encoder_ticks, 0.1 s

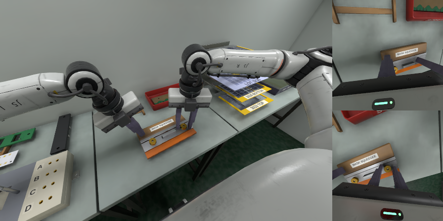R joints 99 58 -90 124 -82 93 -88, 369 -226 45, 0 0 -100, -44 -90 0, 37. L joints 95 18 -89 100 -84 73 -93, 414 -59 44, 2 -31 -95, 8 -95 32, 0. Torso joints 229. Base. Camera 143 -36 402, 65 -32 -69, -44 -90 0
3176,2703,1021,3455,1117,3111,1051,37,3129,2252,1034,3191,1095,2880,991,0,229,0,0,2048

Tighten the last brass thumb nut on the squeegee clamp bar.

3164,2704,1035,3453,1114,3118,861,0,3125,2250,1030,3188,1092,2878,990,0,229,0,0,2048
